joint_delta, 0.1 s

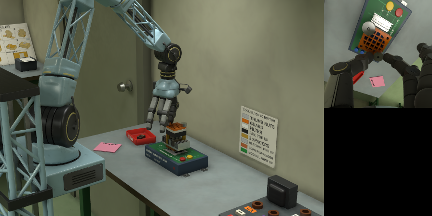R joints -37 25 -29 115 18 44 154, 621 128 183, 0 1 -100, -93 -38 -1, 20, tips 0 -22 176, 30 95 176, 0 21 178, -30 95 176. Torso joints 546. Camera -611 -1433 896, 58 75 -32, 79 -61 0

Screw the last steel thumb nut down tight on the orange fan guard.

R485503480501512501584501t500500500i500500500m500500500r500500500
